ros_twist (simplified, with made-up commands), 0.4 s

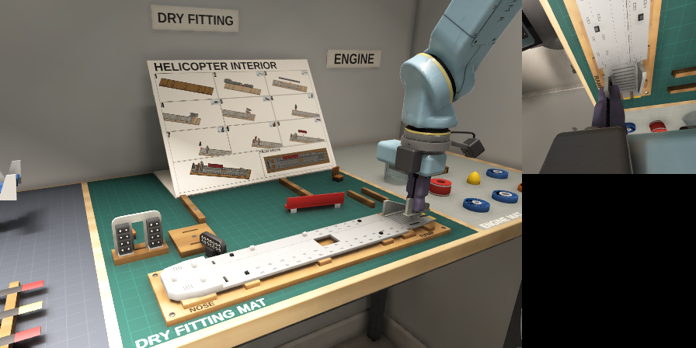R 372 -172 58, 0 0 -100, 100 0 0, 2. Camera 15 300 287, 84 -44 -32, -47 -88 1

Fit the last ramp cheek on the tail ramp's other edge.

twist: {linear: {x: -0.001, y: -0.002, z: -0.007}, angular: {x: 0.00, y: 0.00, z: 0.00}}
gripper: {position: 0.000}
